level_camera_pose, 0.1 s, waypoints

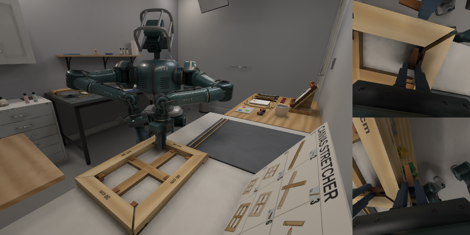R -169 399 744, 23 96 -17, -77 29 56, 17. L -68 388 673, -2 100 2, 58 0 81, 18. Base. Camera 422, 0 35 94, 100 0 0
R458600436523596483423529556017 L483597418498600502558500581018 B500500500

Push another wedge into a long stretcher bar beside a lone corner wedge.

R458600436523596482423529557000 L482597420499600501558500581000 B500500501
